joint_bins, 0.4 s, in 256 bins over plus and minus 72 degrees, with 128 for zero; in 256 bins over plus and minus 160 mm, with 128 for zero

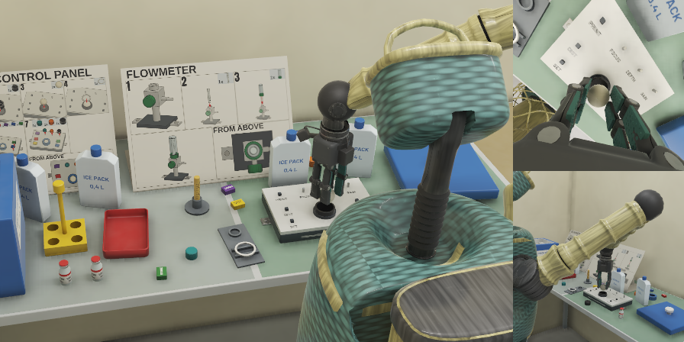R joints 135 31 43 122 116 57 38, 601 -102 102, 0 0 -100, 48 -87 0, 36. Torso joints 507. Camera -678 508 1109, 78 -27 -57, -30 -95 4

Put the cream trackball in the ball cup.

125 126 126 128 124 124 130 68 128
